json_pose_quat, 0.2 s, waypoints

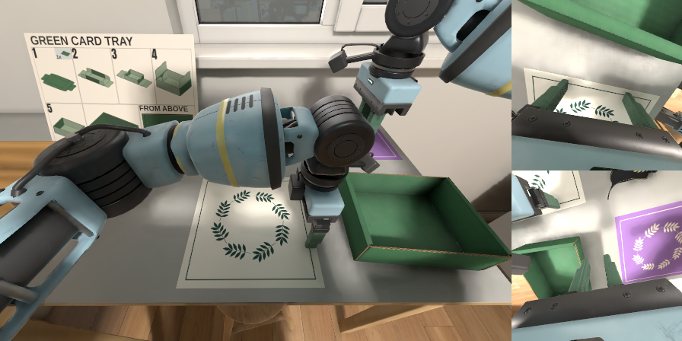R 580 -221 914, 1 -1 -100, 100 0 1, 26. L 451 -103 798, -1 0 -100, -100 -1 1, 100. Base. Head 0 46. Camera 242 0 1150, 70 0 -72, 0 -100 0
{"right": {"position": [0.580, -0.221, 0.914], "rotation": [0.006, 0.706, 0.708, -0.002], "gripper": 0.026}, "left": {"position": [0.451, -0.103, 0.798], "rotation": [0.001, 0.709, -0.705, -0.003], "gripper": 0.100}, "base": [0.000, 0.000, 0.000], "head": [-0.001, 0.799]}

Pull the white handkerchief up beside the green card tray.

{"left": {"position": [0.459, -0.088, 0.816], "rotation": [0.002, 0.708, -0.706, -0.005], "gripper": 0.095}, "head": [-0.001, 0.789]}
